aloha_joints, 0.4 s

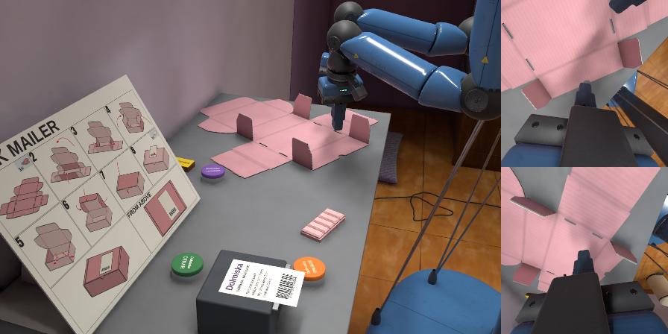R joints -31 13 90 3 -96 96, 469 34 93, 7 11 -99, -90 -42 -11, 0. L joints -6 -9 115 9 -101 -37, 388 150 89, 6 -17 -98, -71 -70 7, 0. Torso joints 739. Base. Camera -116 1183 575, 53 -71 -47, -80 -60 1
[-0.097, -0.161, 2.004, 0.163, -1.759, -0.651, 0.00, -0.544, 0.227, 1.575, 0.055, -1.681, 1.679, 0.00, 0.739, 0.000, 0.000, 0.000]

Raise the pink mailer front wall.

[-0.139, -0.216, 2.042, 0.159, -1.701, -0.794, 0.00, -0.505, 0.308, 1.464, 0.088, -1.668, 1.940, 0.00, 0.739, 0.000, 0.000, 0.000]
